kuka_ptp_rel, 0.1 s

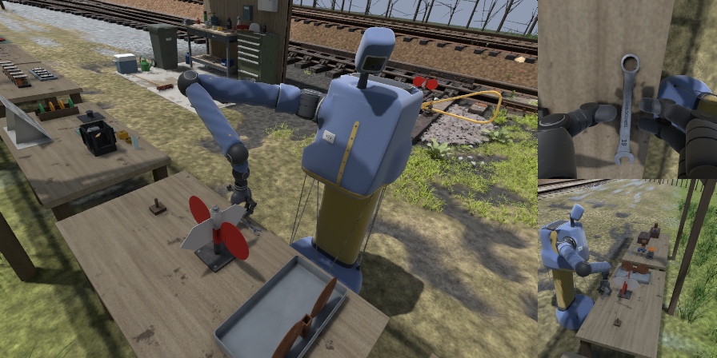R joints 103 47 -125 134 -65 -10 -9, 514 -243 20, -1 0 -100, -100 -2 1, 30, tips 0 -27 158, 15 26 160, -15 26 160. Torso joints 625. Base. Camera 1203 503 945, -63 -54 -56, -68 73 6

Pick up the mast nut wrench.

PTP_REL {A1 -0.43, A2 -0.06, A3 -0.05, A4 -0.28, A5 0.17, A6 -0.34, A7 -0.23}
GRIP(30.6)
